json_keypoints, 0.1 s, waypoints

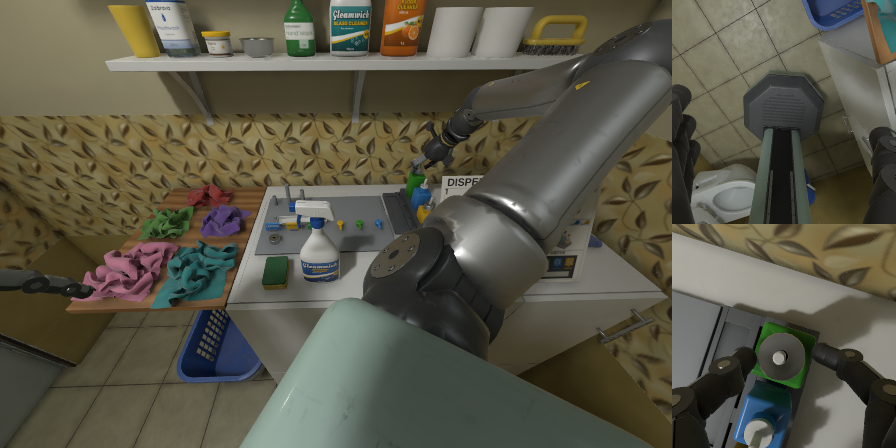R 188 -873 1007, 39 -32 -86, -60 -80 2, 41, tips 0 -30 145, 23 102 129, 0 29 146, -23 103 129. L 484 29 1132, 0 0 -100, 0 -100 0, 126, tips 0 76 145, 23 -74 147, 0 -74 147, -23 -74 147. Base. Head -61 42. Camera 93 -76 1409, 36 -64 -68, -87 -49 0
{"right": {"points": [140.2, -835.1, 1110.5, 205.7, -848.6, 1006.3, 169.3, -897.3, 1007.5], "thumb": [0.0, -30.0, 144.6], "index": [23.0, 102.4, 129.3], "middle": [0.0, 28.6, 146.4], "ring": [-23.0, 102.5, 129.0]}, "left": {"points": [484.3, 28.5, 1251.9, 484.1, -44.3, 1131.7, 484.1, 101.8, 1132.0], "thumb": [0.0, 75.7, 144.9], "index": [23.0, -74.0, 146.6], "middle": [0.0, -74.0, 146.6], "ring": [-23.0, -74.0, 146.6]}, "base": [0.0, 0.0, 0.000], "head": [-1.056, 0.741]}

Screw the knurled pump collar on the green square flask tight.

{"right": {"points": [139.8, -834.8, 1110.3, 205.5, -847.8, 1006.2, 169.5, -896.7, 1007.4], "thumb": [0.0, -29.8, 144.6], "index": [23.0, 101.5, 129.4], "middle": [0.0, 28.7, 146.3], "ring": [-23.0, 101.3, 129.8]}, "left": {"points": [484.7, 28.8, 1251.7, 484.6, -44.2, 1131.6, 484.6, 101.9, 1131.8]}, "base": [0.0, 0.1, 0.000], "head": [-1.047, 0.738]}
